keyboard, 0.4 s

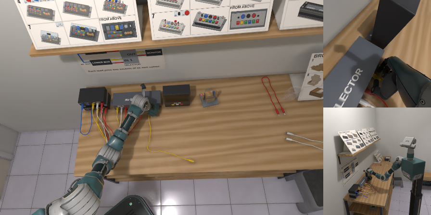R -205 1250 565, -43 88 19, 90 43 3, 11, tips 17 29 106, 17 67 108, 6 45 70, -10 41 62, -22 40 56. Base. Camera 1276, -9 91 42, 100 10 0

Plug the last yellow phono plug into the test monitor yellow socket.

> d10 r30 s35 i1 e1 x1 index 0 -1 0 middle 0 -1 2 ring 0 0 1 little 1 0 1
